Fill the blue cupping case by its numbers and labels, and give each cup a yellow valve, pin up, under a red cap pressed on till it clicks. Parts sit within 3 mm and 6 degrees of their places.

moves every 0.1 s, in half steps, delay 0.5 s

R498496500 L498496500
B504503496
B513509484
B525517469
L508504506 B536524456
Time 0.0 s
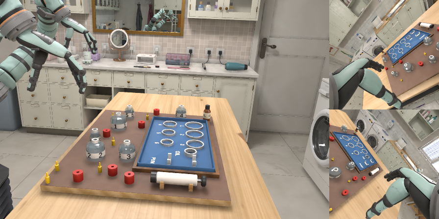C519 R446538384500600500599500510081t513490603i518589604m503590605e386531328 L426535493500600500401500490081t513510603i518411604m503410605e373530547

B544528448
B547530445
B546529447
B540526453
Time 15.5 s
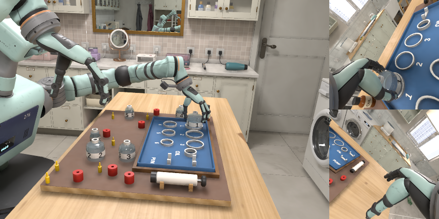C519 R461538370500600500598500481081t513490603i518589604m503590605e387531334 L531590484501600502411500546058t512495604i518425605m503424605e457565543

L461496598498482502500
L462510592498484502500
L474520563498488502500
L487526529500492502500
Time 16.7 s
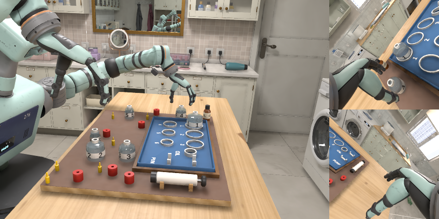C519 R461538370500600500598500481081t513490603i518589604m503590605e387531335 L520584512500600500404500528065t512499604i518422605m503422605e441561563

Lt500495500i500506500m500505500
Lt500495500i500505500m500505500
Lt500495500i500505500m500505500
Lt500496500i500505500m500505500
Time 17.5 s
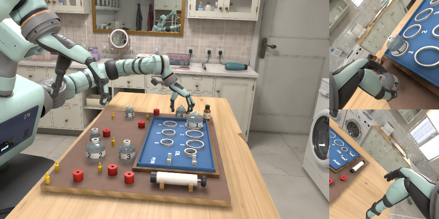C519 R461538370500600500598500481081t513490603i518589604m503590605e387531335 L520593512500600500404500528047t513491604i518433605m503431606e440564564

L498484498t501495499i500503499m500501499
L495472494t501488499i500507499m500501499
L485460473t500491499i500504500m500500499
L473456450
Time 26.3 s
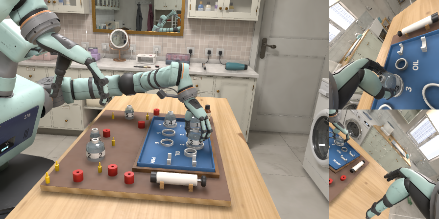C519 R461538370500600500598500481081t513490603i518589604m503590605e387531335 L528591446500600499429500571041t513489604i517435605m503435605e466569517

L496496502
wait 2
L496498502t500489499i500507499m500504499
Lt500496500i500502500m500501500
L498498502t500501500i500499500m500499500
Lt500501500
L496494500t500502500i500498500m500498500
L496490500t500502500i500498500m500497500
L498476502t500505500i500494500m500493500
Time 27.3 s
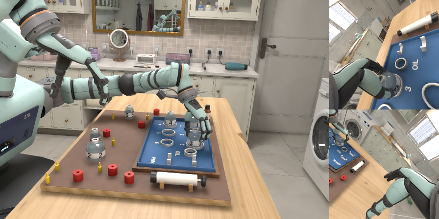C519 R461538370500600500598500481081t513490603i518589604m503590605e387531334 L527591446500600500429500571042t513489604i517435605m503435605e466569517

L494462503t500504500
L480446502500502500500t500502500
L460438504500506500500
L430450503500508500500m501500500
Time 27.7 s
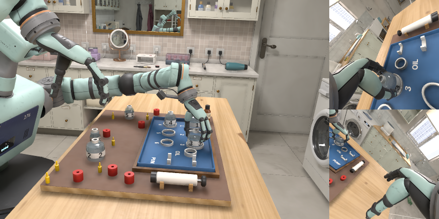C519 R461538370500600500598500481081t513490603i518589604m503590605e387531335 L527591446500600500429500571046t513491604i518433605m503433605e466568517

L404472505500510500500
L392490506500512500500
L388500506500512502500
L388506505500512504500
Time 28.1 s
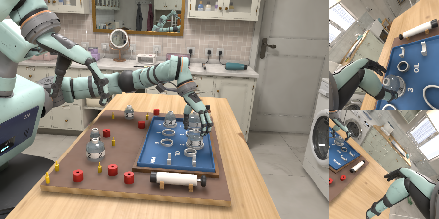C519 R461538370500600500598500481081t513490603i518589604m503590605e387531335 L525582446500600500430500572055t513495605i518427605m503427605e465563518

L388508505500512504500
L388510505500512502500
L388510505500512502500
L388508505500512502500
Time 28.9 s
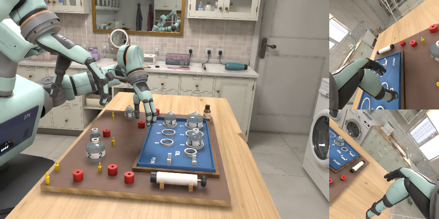C519 R461538370500600500598500481081t513490603i518589604m503590605e387531335 L480579448501600500443501582055t513495604i518427605m504427605e459559537

L448512503500506502500
L474506500
hold
hold
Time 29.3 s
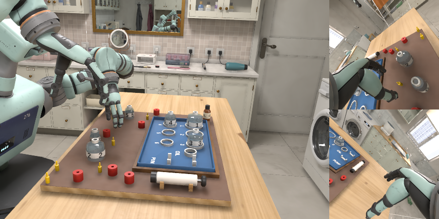C519 R461538370500600500598500481081t513490603i518589604m503590605e387531335 L457582448501600500450501587055t513495604i518427605m504427605e457555540

L498498502
L498502502t500497500i500502500m500503500
L496522502t500495500i500505500m500505500
L496542502m500505500
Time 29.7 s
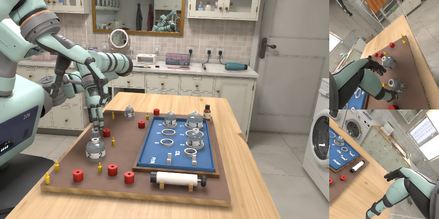C519 R461538370500600500598500481081t513490603i518589604m503590605e387531335 L447584449500600500453500588055t513495604i518427605m504427605e456554540

L498538502t499495500i500505500m500505500
L498524500t499495500i500505500m500505500
L498510500i500505500m500505500
Lt500496500i500505500m500505500
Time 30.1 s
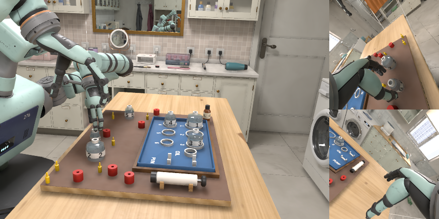C519 R461538370500600500598500481081t513490603i518589604m503590605e387531335 L447586449500600500453500588053t513494604i518428605m504428606e457556540

Lt500496500i500505500m500505500
Lt500496500i500505500m500506500
Lt500496500i500505500m500506500
Lt500496500i500505500m500506500
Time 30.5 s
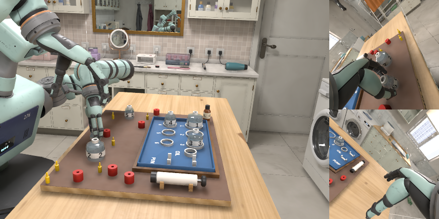C519 R461538370500600500598500481081t513490603i518589604m503590605e387531335 L447593449500600500453500588040t512488605i517435605m504435606e458559540

Lt500501500i500506500m500500499
L498494502t500496499i500502499m500502499
L500480502t501490498i500504498m500503498
L506464501500498500500t501485497i500506498m500505499
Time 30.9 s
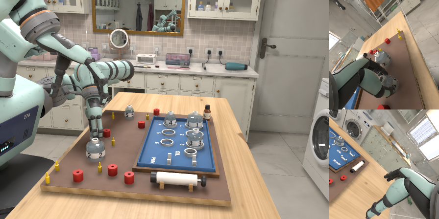C519 R461538370500600500598500481081t513490603i518589604m503590605e387531335 L447593449500600500453500588030t513484605i517441605m504441606e458559540

L532454499500492500500t501489498i500505499m500504499
L562450498500488500500
L584462500500486500500i500506498
L599476501500486498500t501489498i499507498m500505498
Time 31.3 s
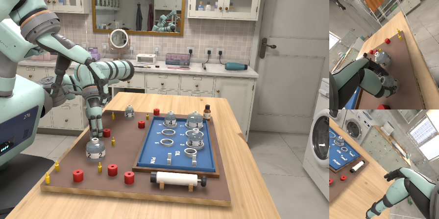C519 R461538370500600500598500481081t513490603i518589604m503590605e387531335 L448593449500600500453500588029t512484605i518443605m504443605e457558540

L605488502500486498500t501487497i499508498
L604494500500486498500t501486497
L604498500500484498500
L604502500500484498500
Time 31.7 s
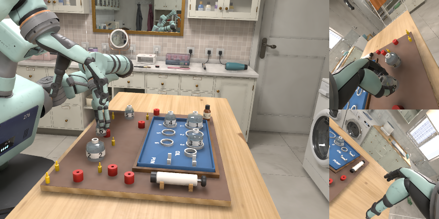C519 R461538370500600500598500481081t513490603i518589604m503590605e387531335 L457583448499600500447500585027t513482604i518443605m504443605e457556540

L600508501500486498500
L592516499500486496500
L564524500500490496500
L532526501500494498500
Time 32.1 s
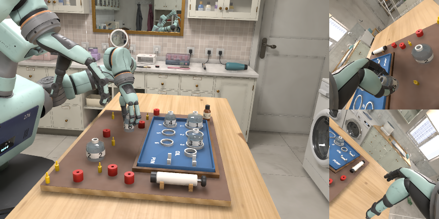C519 R461538370500600500598500481081t513490603i518589604m503590605e387531335 L481581448499600500438499579026t513482604i517443605m503443605e459559537

L512514503500496498500
hold
L496498500
hold
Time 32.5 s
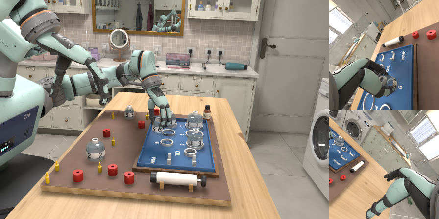C519 R461538370500600500598500481081t513490603i518589604m503590605e387531335 L500583448499600500431499573026t513482604i517443605m503443605e462562532

L498498500
hold
hold
L498496500
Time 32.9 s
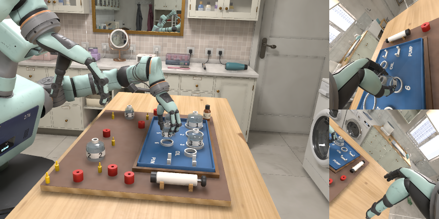C519 R461538370500600500598500481081t513490603i518589604m503590605e387531335 L505587448500600500429500570026t513482604i517443605m503443605e462564531

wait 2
L500504500t500487497m500505498
L502512498
L500512500
L498510500
L498508502
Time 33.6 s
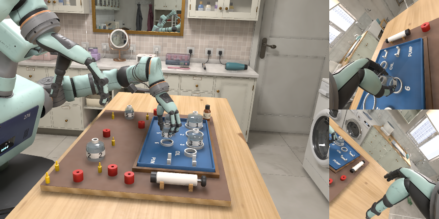C519 R461538370500600500598500481081t513490603i518589604m503590605e387531335 L505587448500600500429500570026t513482604i517443605m503443605e462564531

L498504502
L498500502
hold
hold
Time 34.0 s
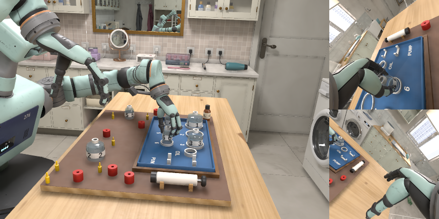C519 R461538370500600500598500481081t513490603i518589604m503590605e387531335 L505590448500600500429500570026t512482604i517443605m503443605e463566531

L498498500t500490498i500506499m501504499
Lt500497500i500502500m500501500
Lt500501500i500499500m500499500
Lt500501500i500499500m500499500
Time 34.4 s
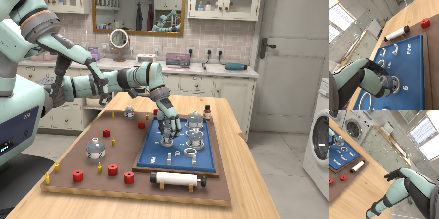C519 R461538370500600500598500481081t513490603i518589604m503590605e387531335 L506591448500600500429500570026t512482604i517443605m503443605e463567531

L496496502t500501500i500498500m500498500
L496490502t500502500i500497500m500497500
L498476500t500505500i500493500m500493500
L496464498t500511500i500488500m500488500
L479458494t500515500i500484500m500484500
L461454488t500511500i500487500m500487500
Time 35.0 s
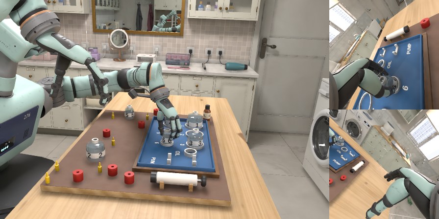C519 R461538370500600500598500481081t513490603i518589604m503590605e387531335 L505591448500600500429500570030t512484604i518442605m503442605e463567531

L433464474
L410478464
L400490459
L398496459
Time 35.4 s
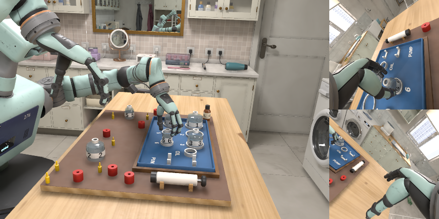C519 R461538370500600500598500481081t513490603i518589604m503590605e387531335 L504585447500600500429500570051t512494605i518430606m503430605e462563530

L398498459
L398498459
L400500459e501476452
L406504463
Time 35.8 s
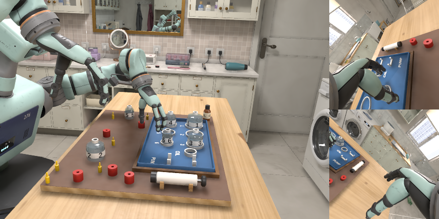C519 R461538370500600500598500481081t513490603i518589604m503590605e387531335 L489580441501600500429500570065t512500604i518422606m503422605e462558529

L429506473
L454506484
L477504494
L492500501
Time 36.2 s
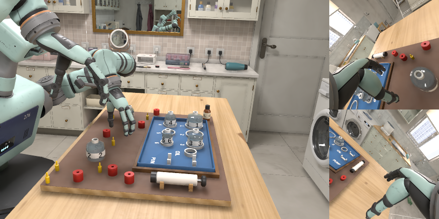C519 R461538370500600500598500481081t513490603i518589604m503590605e387531335 L467581432501600500429500570065t512500604i518422606m503422605e461550522

hold
hold
hold
hold
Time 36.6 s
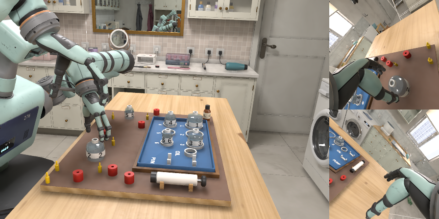C519 R461538370500600500598500481081t513490603i518589604m503590605e388532335 L453583426500600500429500570065t512500604i518422606m503422605e460545513

L498496502
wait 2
L498526504t501495500i500504500m500505500
L496554504
L498550504t500495500i500504500m500505500
L498530502t500495500i500504500m500505500
Lt500495500i500504500m500505500
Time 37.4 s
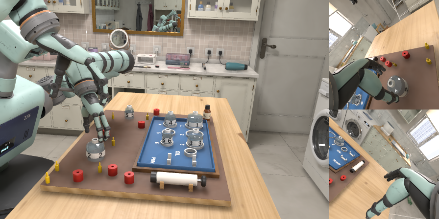C519 R461538370500600500598500481081t513490603i518589604m503590605e388532335 L453583426500600500429500570065t512500604i518422606m503422605e461545513

L496500502i500504500m500505500
Lt500496500i500504500m500505500
Lt500501500i500505500m501500500
Lt500499500i500500499m500501500
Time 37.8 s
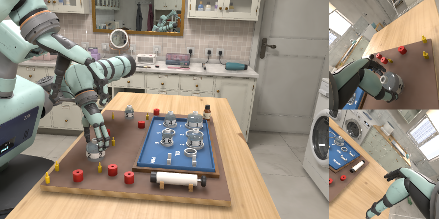C519 R461538370500600500598500481081t513490603i518589604m503590605e388532335 L453592426500600500429500570056t513495604i518426606m503427605e463551513

L498494502t500493500i500502500m500502500
L500480502t501486499i500505500m500504499
L507464505t501485499i500508500m500505499
L530448517500498500500
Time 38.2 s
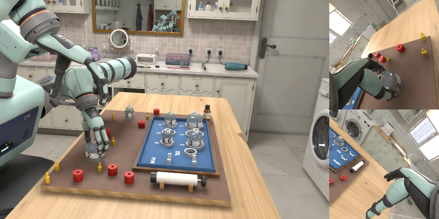C519 R461538370500600500598500481081t513490603i518589604m503590605e387532335 L453593426500600500429500570048t513492605i518430606m503432605e463551513

L553440531500496500500t500486498i499510499m500507499
L574450543
L587464548500498500500
L591474550500496500500
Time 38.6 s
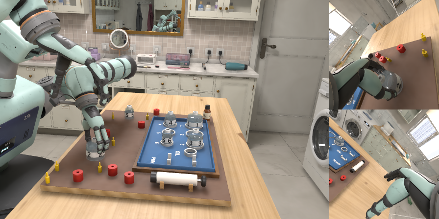C519 R461538370500600500598500481081t513490603i518589604m503590605e388532335 L453592426500600500429500570047t513491605i518431605m503431606e462550513

L591480550500496498500
L591482550500496498500
L591482550
L591484550500496498500
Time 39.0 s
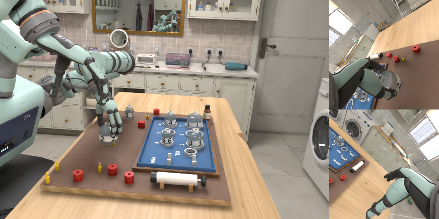C519 R461538370500600500598500481081t513490603i518589604m503590605e388532335 L464581432500600500428500569046t513490605i518431605m503432605e461548521

L591484550
L591484550500496498500
L591488550
L589496550500496498500
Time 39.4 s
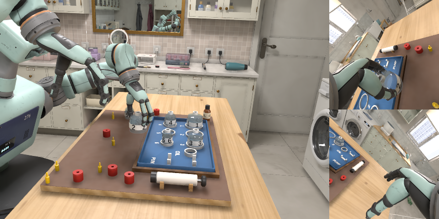C519 R461538370500600500598500481081t513490603i518589604m503590605e387532335 L488576444499600500426499567046t513490604i517432605m503432605e460554531

L587512546
L572538537500496498500
L553558529
L530556517
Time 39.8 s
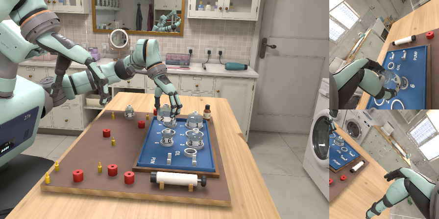C519 R461538370500600500598500481081t513490603i518589604m503590605e387532335 L506574454499600500425500566046t513490604i517432605m503432605e460556532

L511542505500498498500
L500520500
hold
L496496500
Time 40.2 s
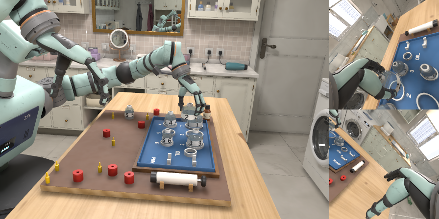C519 R461538370500600500598500481081t513490603i518589604m503590605e387532335 L526579464499600499423500564046t513490604i517432605m503432605e463563530

hold
L498498500
L498502500
L496508500
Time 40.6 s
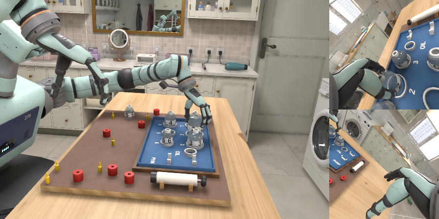C519 R461538370500600500598500481081t513490603i518589604m503590605e387532335 L529587466500600500422500563046t513490604i517432605m503432605e463567531

L496510500
L498510500
L498508500t499485498i500508499m501506499
L496504500
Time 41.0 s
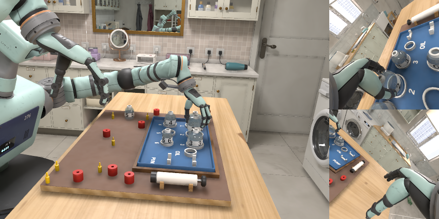C519 R461538370500600500598500481081t513490603i518589604m503590605e387532335 L529588466500600500422500563046t513490604i517432605m503432605e463567531

L496500500
hold
hold
L498498502t500493500i500504500m500503500
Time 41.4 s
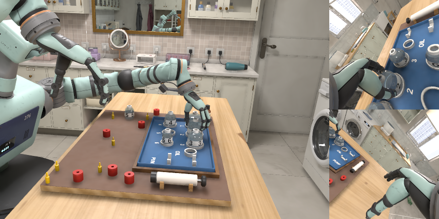C519 R461538370500600500598500481081t513490603i518589604m503590605e387532335 L529591466500600500422500563046t513490604i517432605m503432605e463568532

Lt501500500i499500500m500501500
Lt500501500i500499500m500499500
Lt500501500i500498500m500498500
L498496500t500501500i500498500m500497500
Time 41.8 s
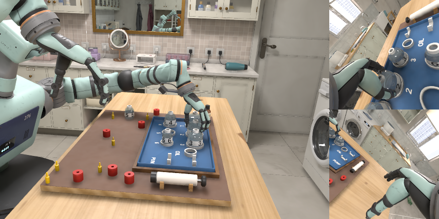C519 R461538370500600500598500481081t513490603i518589604m503590605e387532335 L529591465500600500422500563046t512490604i518432605m503432606e463569532

L498490500t500502500i500497500m500497500
L496478500t500505500i500495500m500494500
L494466503
L487450509
